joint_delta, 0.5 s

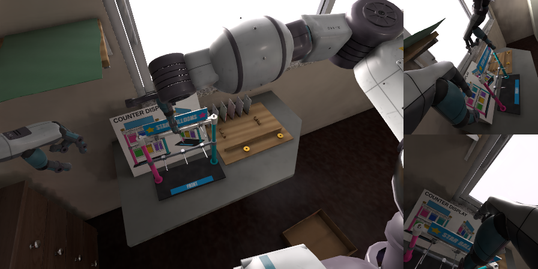R joints 138 -1 -90 98 68 -91 94, 626 305 410, 9 -2 -100, 99 9 9, 85, tips 21 -14 152, 22 129 153, 8 54 93. L joints 120 104 -74 105 127 -71 -45, 508 584 418, 15 -14 -98, -69 70 -21, 20, tips 22 -30 153, 23 -86 155, 8 -54 93. Torso joints 429. Base. Camera 132 279 865, 63 -9 -77, -21 -98 -5

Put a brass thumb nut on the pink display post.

R499556520587504508484481t500514501i500484502m500500500 L500500501502499500502501t500500500i500500500m500500500 B500500500
